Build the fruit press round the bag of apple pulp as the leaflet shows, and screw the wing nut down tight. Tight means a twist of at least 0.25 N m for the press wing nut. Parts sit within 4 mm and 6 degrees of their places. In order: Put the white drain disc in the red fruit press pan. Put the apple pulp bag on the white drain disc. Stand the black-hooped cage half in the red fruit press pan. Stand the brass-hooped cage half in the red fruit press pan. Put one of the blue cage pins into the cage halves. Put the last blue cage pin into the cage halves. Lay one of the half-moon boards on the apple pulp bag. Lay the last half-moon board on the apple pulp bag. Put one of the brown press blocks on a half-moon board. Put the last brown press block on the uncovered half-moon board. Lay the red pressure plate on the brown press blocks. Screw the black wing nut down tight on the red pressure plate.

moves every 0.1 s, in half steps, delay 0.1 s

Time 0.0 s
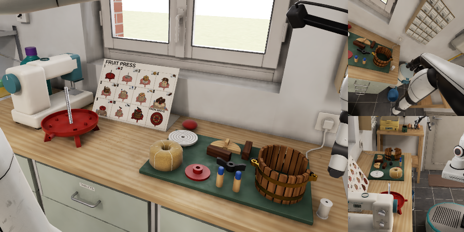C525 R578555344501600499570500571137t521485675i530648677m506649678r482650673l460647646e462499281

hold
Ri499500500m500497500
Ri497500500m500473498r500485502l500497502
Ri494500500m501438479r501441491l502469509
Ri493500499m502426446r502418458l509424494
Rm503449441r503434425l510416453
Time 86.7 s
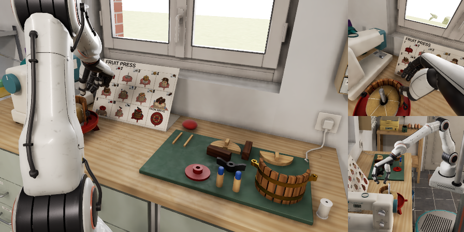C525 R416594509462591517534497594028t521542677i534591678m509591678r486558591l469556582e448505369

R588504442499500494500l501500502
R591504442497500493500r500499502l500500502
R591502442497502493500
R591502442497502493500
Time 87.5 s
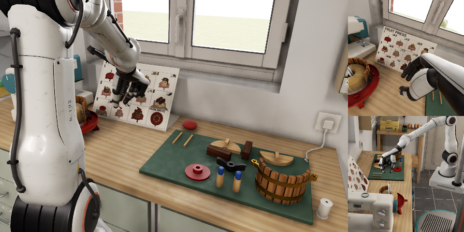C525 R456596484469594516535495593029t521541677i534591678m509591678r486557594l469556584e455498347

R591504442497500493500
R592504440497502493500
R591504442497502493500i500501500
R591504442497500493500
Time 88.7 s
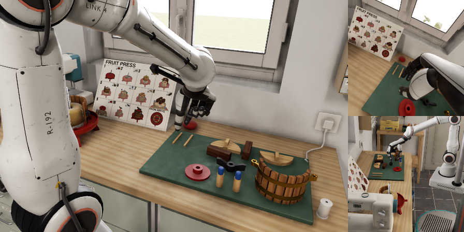C525 R515598447481597514537494593031t522541677i534592678m509592678r486557594l469556584e456497337

R591506442497500493500
R591506442497500493500
R591504442497502493500i500501500
R591504442497502493500
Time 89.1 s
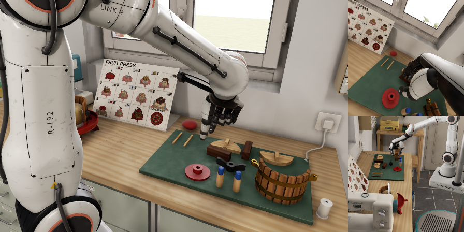C525 R535600434485598514537493592031t522540677i534592678m509592678r486557594l469556584e460498339

R591504442497502493500
R590506443497502493500
R588506442497502493500
R588504442497502493500
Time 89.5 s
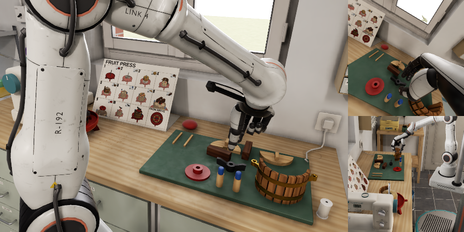C525 R555601422489599513538492592031t522541677i534593678m509592678r486557594l469556584e469499341

R588504442497500493500t500499500m500501500
R588504442497500493500
R585504444499502494500
R572502453499502494500
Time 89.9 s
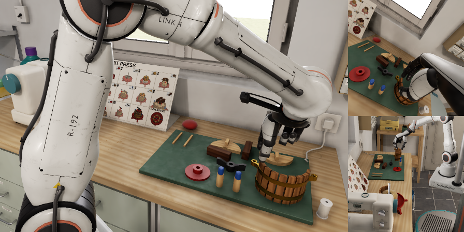C525 R575602409493599512538492592032t521540677i534593678m509593678r486557594l469556584e481502342

R556502464
R538500474498502496500
R522500483
R510498492
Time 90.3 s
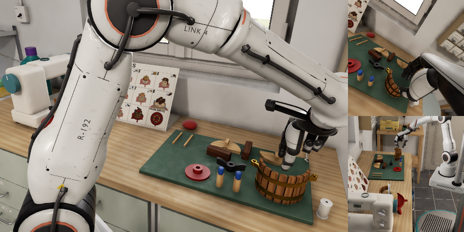C525 R584602403494599511539492592033t521540677i534593678m509593678r486557594l469556584e487504342

hold
R498498499
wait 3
R496498500
R494498501
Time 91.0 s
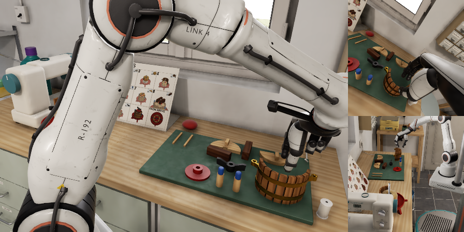C525 R585602403495599511539492592033t521540677i534593678m509593678r486557594l469556584e487504342

hold
hold
hold
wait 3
R498522496
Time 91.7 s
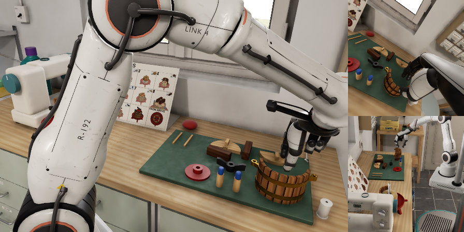C525 R584602403495599511539492592033t521540677i534593678m509593678r486557594l469556584e486504342

R500544493
R500548493501498498500
R499538494
R497534498
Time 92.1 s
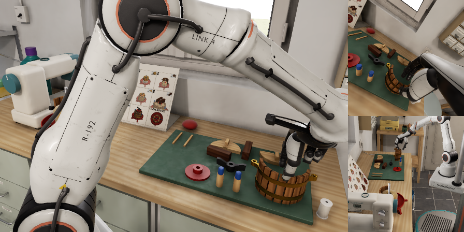C525 R585612402495599511538491592033t521540677i534593678m509593678r486557594l469556584e490505342

R498530499t500503500i500496500m500497500
R498518499t500505500i500494500m500495500
R498508499t500505500i500494500m500495500
R498500499t500504500i500493500m500495500
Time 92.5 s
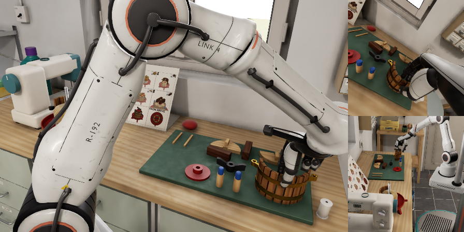C525 R585616402495599511538491592023t522544677i534587678m509589678r486557594l469556584e492506343

Rt500504500i500494500m500495500
Rt500504500i500493500m500495500
Rt500504500i500493500m500495500
Rt499504500i500493499m500495500
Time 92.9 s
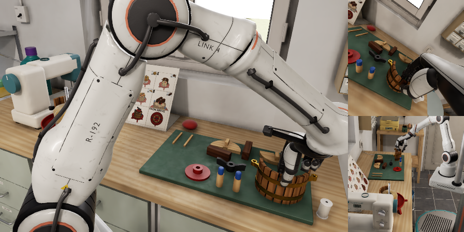C525 R585616402495599511538491592011t522549677i534579679m509582678r486557594l469556584e492506343

R498496499t499505500i499498499m500494500
Rt500502499i499497499m500499499
R498498499t502514495i498492497m500494496r500500498l501500499
Rt503526490i497486495m499488493r500500496l501501496
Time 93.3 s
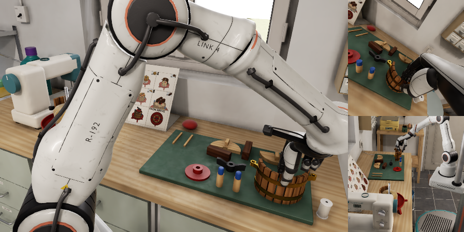C525 R585616402495599511538491592008t521549677i534577678m509580678r486557593l469556584e492506343

Rt504534486i496483493m499485492r500500496
R498492499t504533487i496483493r500500496l501501496
R498468499r500500496l501501497
R497440501r500501496l501501497
